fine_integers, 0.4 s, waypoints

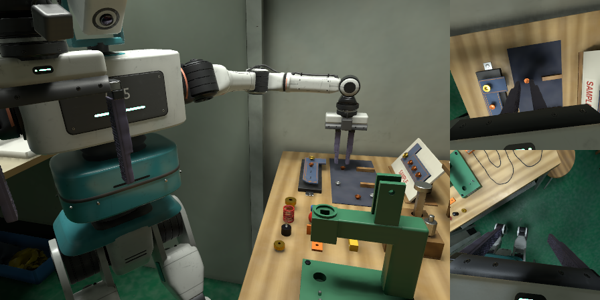R 349 -132 306, 0 0 -100, 0 -100 0, 128. L 185 714 42, 0 -1 -100, 79 61 -1, 25. Base. Camera 745 -165 485, -77 53 -37, 58 81 -5
34902,-13236,30576,-31392,1,-10,12800,18453,71370,4199,13861,28153,-116,2473,0,0,0

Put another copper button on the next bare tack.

34866,-13233,30572,-31395,2,-4,12800,18711,71979,3999,13905,28185,11,2473,-31,9,0
